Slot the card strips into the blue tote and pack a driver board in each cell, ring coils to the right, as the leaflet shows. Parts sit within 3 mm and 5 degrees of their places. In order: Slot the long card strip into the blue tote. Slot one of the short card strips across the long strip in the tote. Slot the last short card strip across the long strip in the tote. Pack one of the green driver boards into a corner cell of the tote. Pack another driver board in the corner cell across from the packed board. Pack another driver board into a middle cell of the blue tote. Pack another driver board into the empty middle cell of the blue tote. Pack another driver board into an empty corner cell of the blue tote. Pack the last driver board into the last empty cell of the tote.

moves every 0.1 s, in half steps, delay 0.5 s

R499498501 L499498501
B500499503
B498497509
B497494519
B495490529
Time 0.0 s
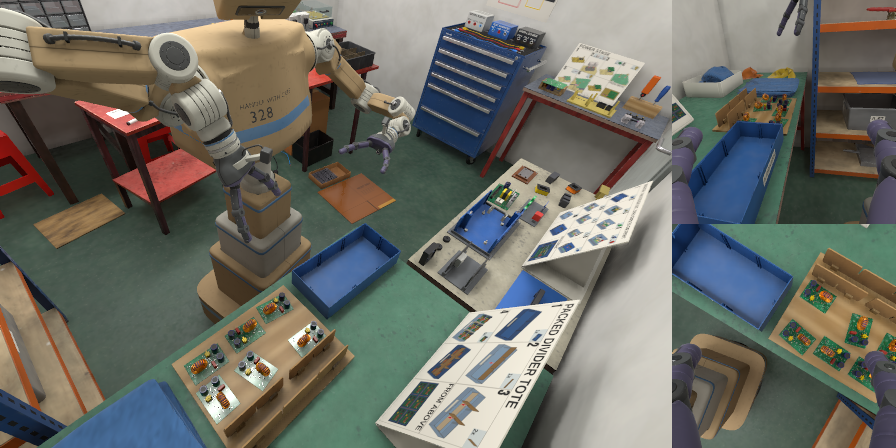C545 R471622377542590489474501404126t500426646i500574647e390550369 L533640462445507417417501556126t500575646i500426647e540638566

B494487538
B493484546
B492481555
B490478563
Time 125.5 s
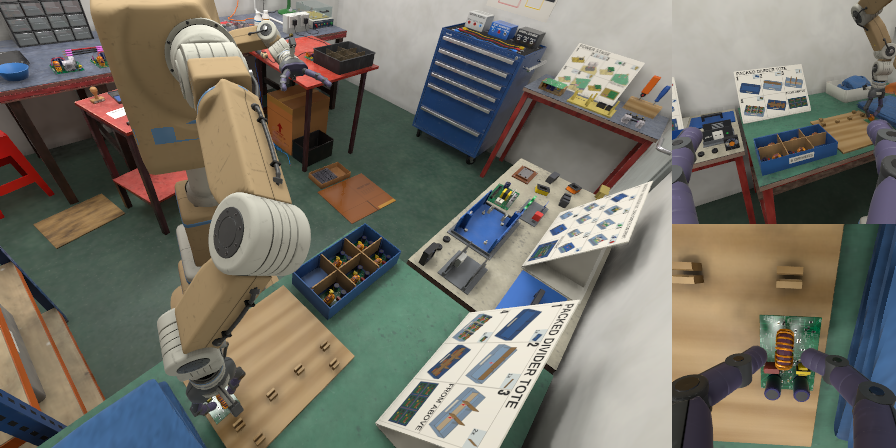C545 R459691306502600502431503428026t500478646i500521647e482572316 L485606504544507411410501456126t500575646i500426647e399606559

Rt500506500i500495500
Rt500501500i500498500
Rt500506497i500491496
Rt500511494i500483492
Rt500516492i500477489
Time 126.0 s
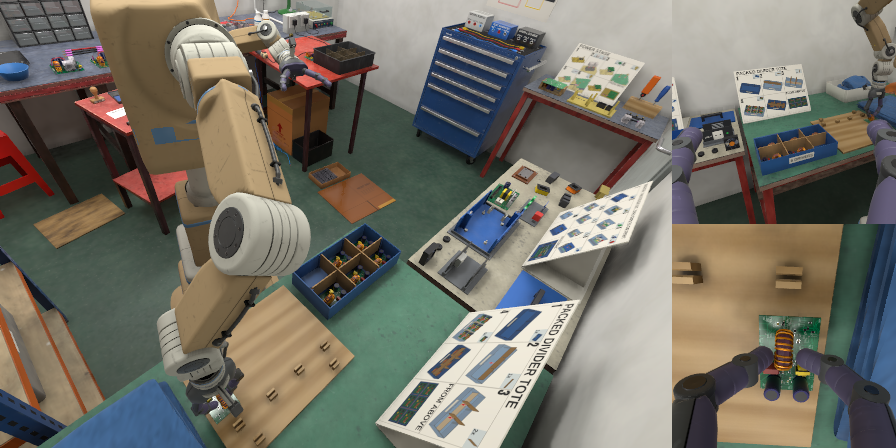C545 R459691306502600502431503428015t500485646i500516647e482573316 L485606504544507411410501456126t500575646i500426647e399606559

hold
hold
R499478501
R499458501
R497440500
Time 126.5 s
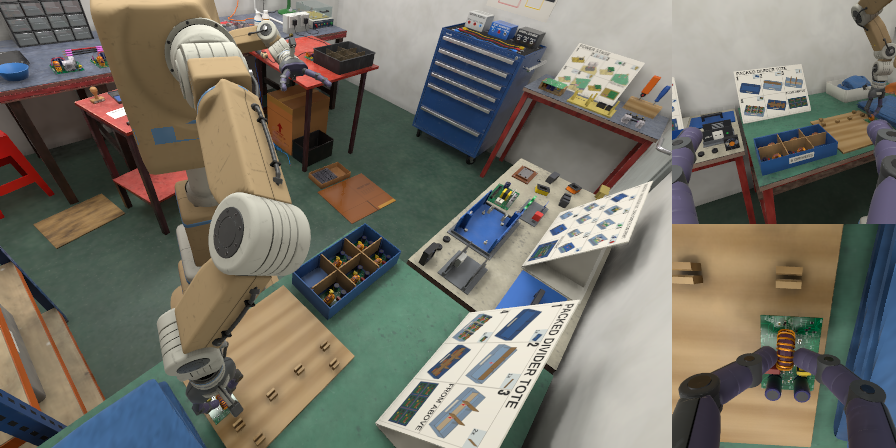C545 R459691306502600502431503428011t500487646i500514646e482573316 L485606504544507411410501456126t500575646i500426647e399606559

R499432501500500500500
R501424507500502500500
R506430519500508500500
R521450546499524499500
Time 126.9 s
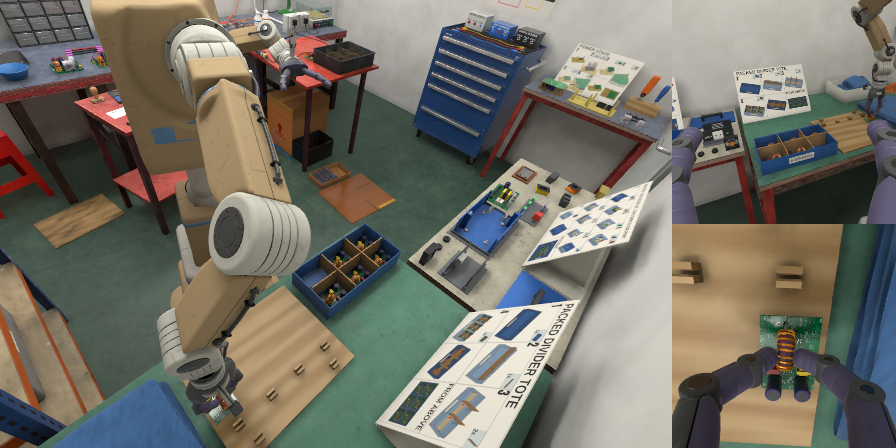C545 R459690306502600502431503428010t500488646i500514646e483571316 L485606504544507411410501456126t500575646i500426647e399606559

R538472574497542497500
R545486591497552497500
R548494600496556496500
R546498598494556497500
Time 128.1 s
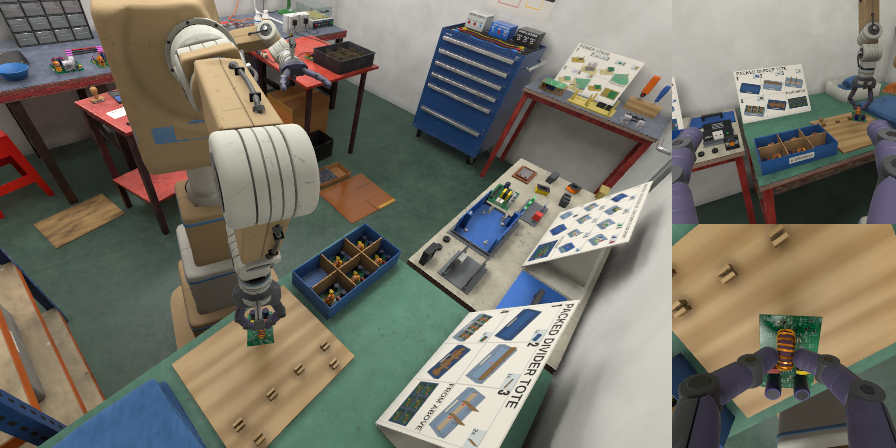C545 R477670340503600493401502485010t500488646i500514646e485551315 L485606504544507411410501456126t500575646i500426647e399606559

R549498596490556504500e588544614
R541498584491548505500e575514602
R536498572493542504500e558498585
R526502555497532503500e540494564
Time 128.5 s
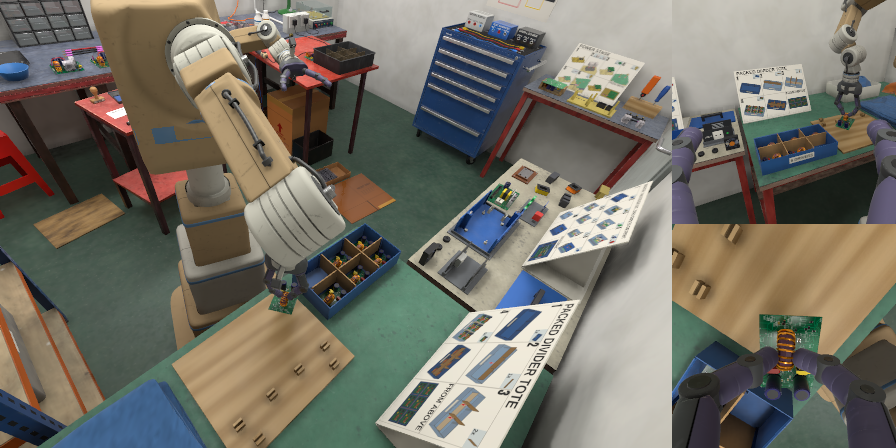C545 R487670360499599489403502524010t500488646i500514646e494570322 L485606504544507411410501456126t500575646i500426647e399606559

R514504533499520501500e524492541
R505504514e512496522
R501500504
hold
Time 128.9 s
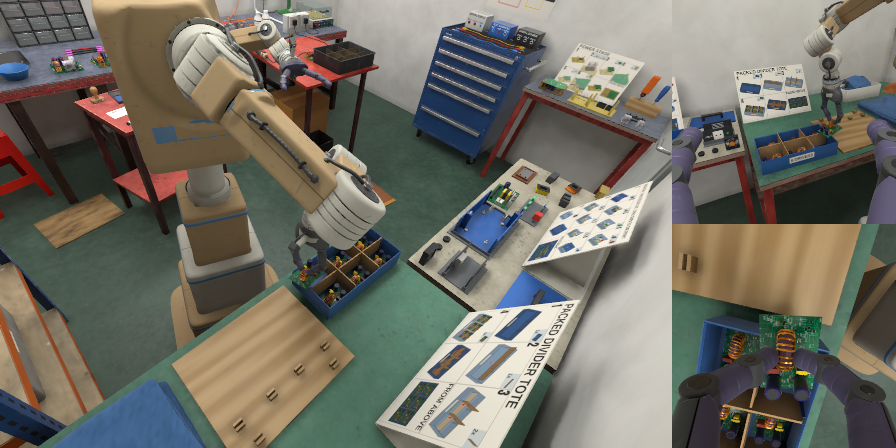C545 R498670379493599486419502558010t500488646i500514646e510581342 L485606504544507411410501456126t500575646i500426647e399606559

hold
R499510499e503500506
R499524499e505500512
R500536500500502503500e505504514
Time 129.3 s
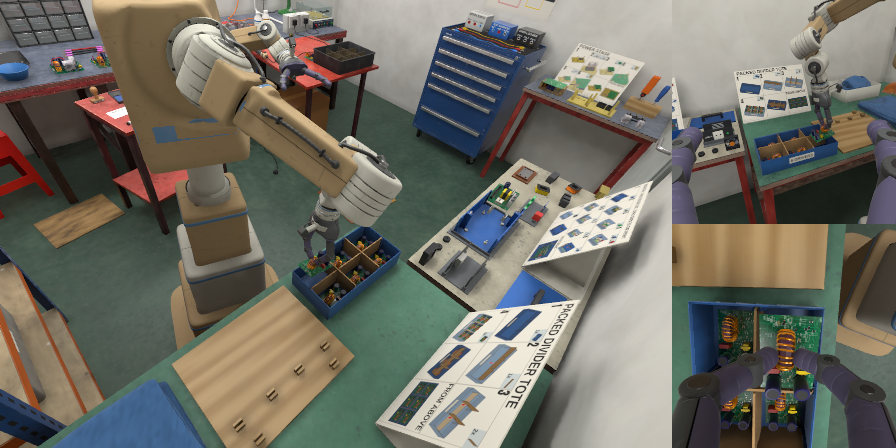C545 R503671387489598485429503571010t500488646i500514646e516580351 L485606504544507411410501456126t500575646i500426647e399606559

R500542500e501512513
R499544499
R497542497501500501500
R497532500
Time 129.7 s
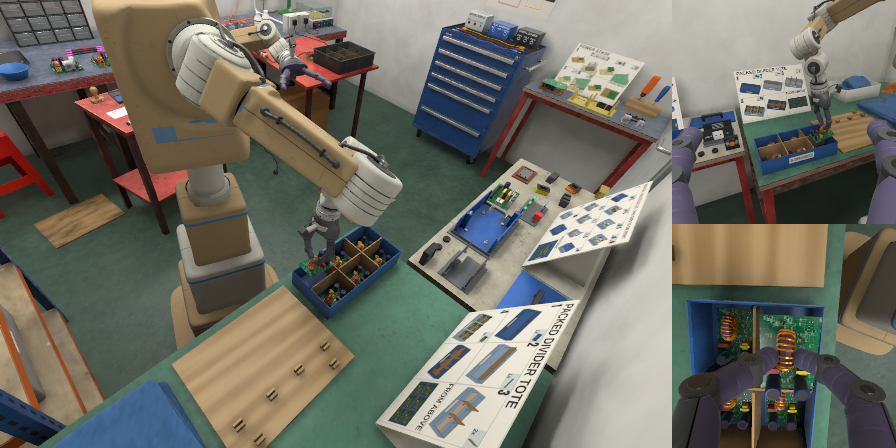C545 R503672387489598485429502571010t500488646i500514646e517580351 L485606504544507411410501456126t500575646i500426647e399606559

R497522500
R499512501
R499510499
R497510500
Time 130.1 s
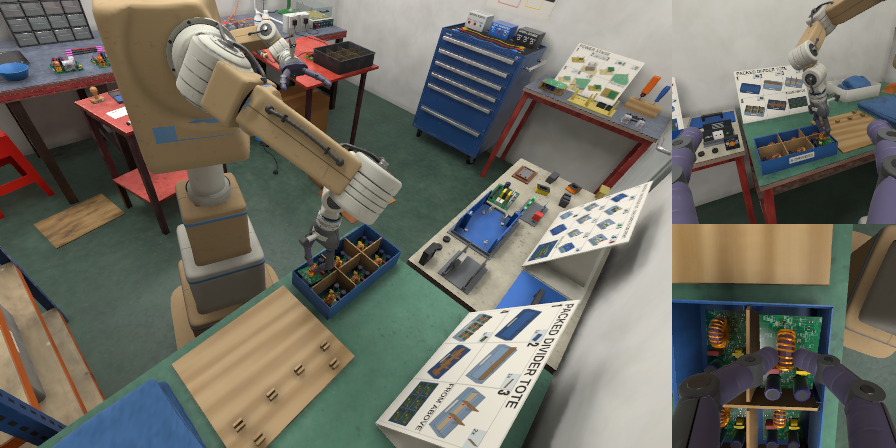C545 R503681387487598485430502571010t500488646i500514646e517582354 L485606504544507411410501456126t500575646i500426647e399606559

R499508499
R497504500
Rt500511496i500483493
Rt500504499i500494498
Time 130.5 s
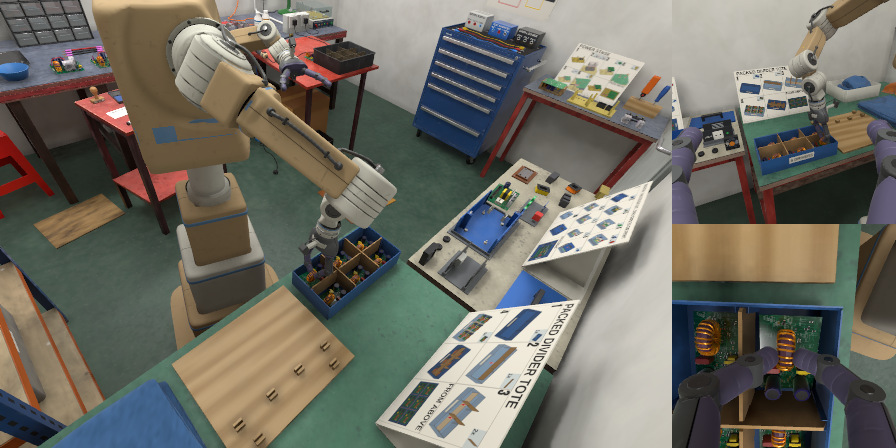C545 R503687387486598485430501571010t500488646i500514646e516586355 L485606504544507411410501456126t500575646i500426647e399606559

Rt500499500i500501500
Rt500497500i500503500
Rt500496500i500504500
hold
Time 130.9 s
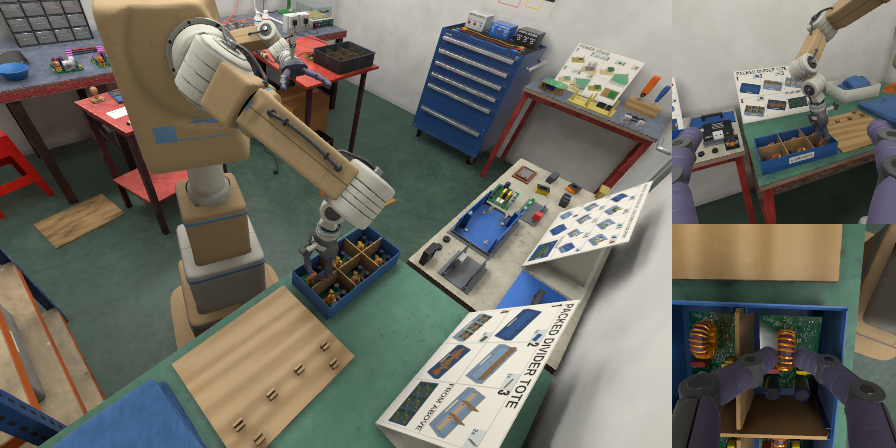C545 R503688387486598485430501571010t500488646i500514646e515586356 L485606504544507411410501456126t500575646i500426647e399606559

Rt500498500
Ri500503500
Rt500498499
Ri500504500
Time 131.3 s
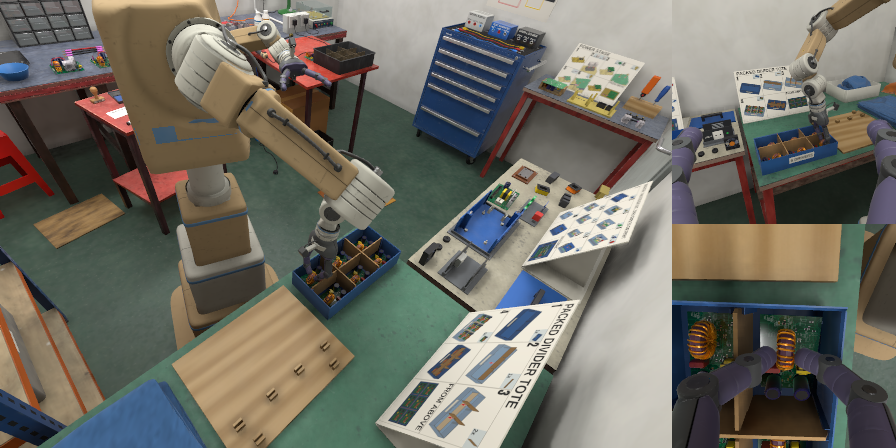C545 R503689387486598485430501571014t500485646i500516647e515587356 L485606504544507411410501456126t500575646i500426647e399606559

Rt500498500
R499490499
R499482499i500505501
Rt500498501i500502501
Ri500499501
Ri500498500
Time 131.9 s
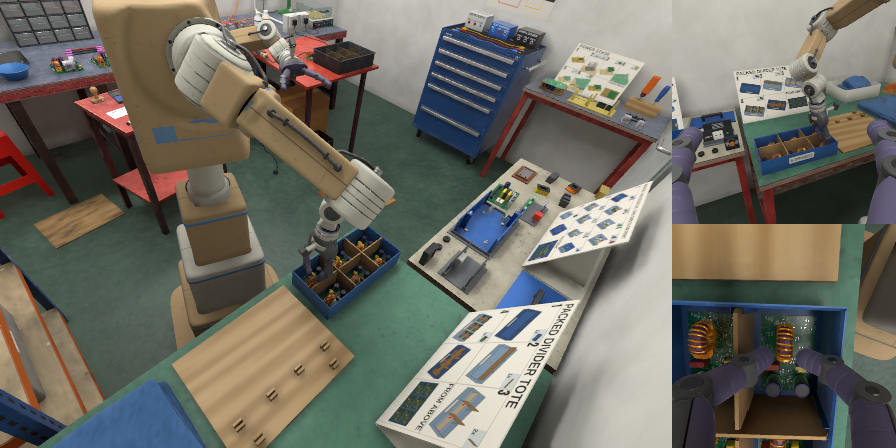C545 R503688387486598485430501571017t500483645i500517646e515586355 L485606504544507411410501456126t500575646i500426647e399606559

hold
R497494500
R497480500
R500462500
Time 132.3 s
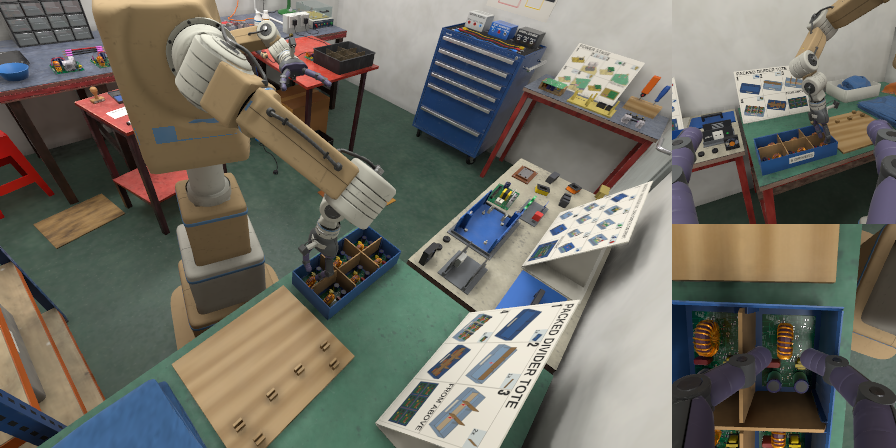C545 R503686387486598486430501571023t500482646i500521646e516585355 L485606504544507411410501456126t500575646i500426647e399606559

R499446499
R499436499t500494500i500506500e514460498
R499430499t500486500i500514500e520446501
R497428500e521440505
R497424500e518438505
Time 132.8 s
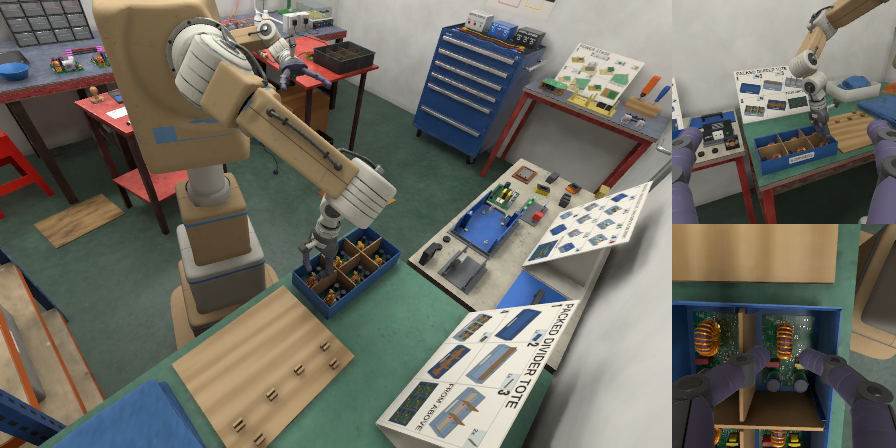C545 R503684387486598486430501571022t500481646i500519646e516584354 L485606504544507411410501456126t500575646i500426647e399606559

R497428500e517434506
R499440499i500501500e511446506
R499456499e508456506
R497478500e505478509
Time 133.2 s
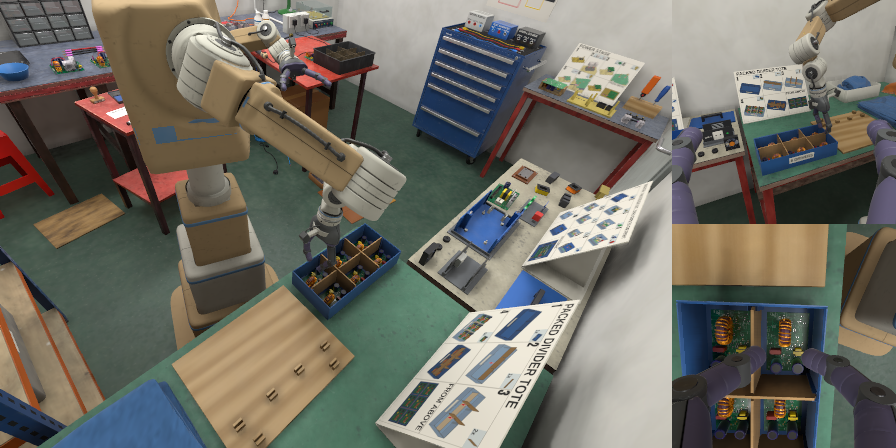C545 R503673387487598486430501571033t500475646i500524646e518577353 L485606504544507411410501456126t500575646i500426647e399606559

R497492500e504490507
hold
hold
hold
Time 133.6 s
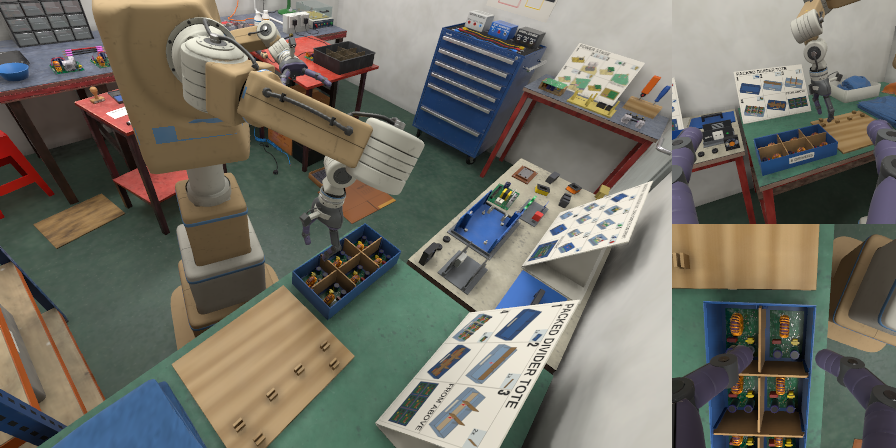C545 R503659387487598486430501571050t500467646i500533646e521564353 L485606504544507411410501456126t500575646i500426647e399606559

hold
hold
hold
hold
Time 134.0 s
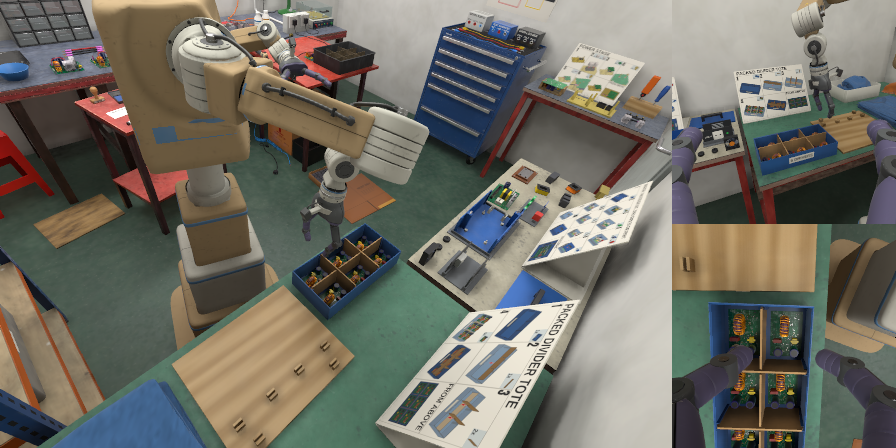C545 R503656387486598486430501571050t500467646i500533646e522561353 L485606504544507411410501456126t500575646i500426647e399606559

hold
hold
hold
hold
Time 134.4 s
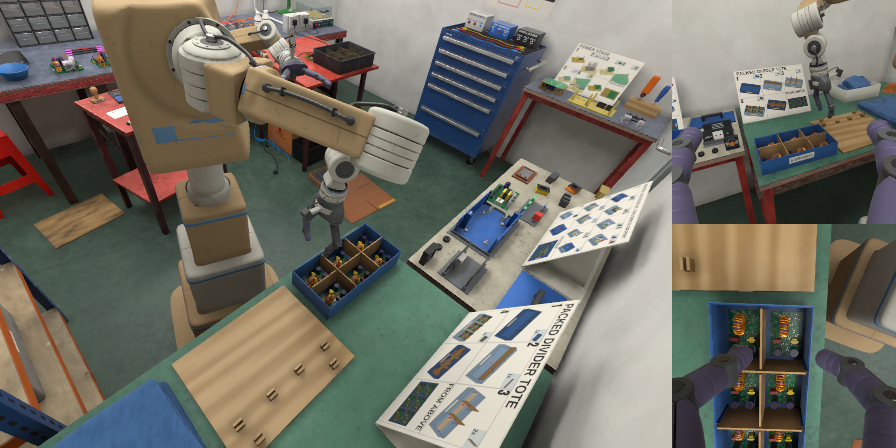C545 R503656387486598486430501571050t500467646i500533646e522561353 L485606504544507411410501456126t500575646i500426647e399606559

hold
hold
hold
hold
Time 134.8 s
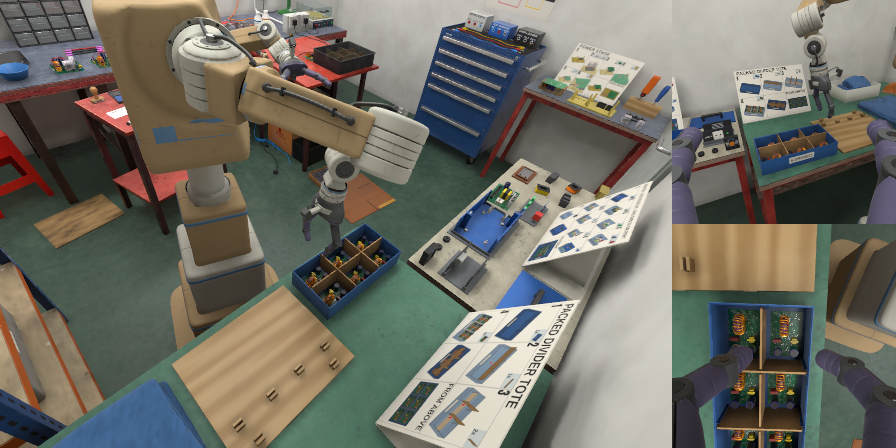C545 R503656387486598486430501571050t500467646i500533646e522561353 L485606504544507411410501456126t500575646i500426647e399606559

done
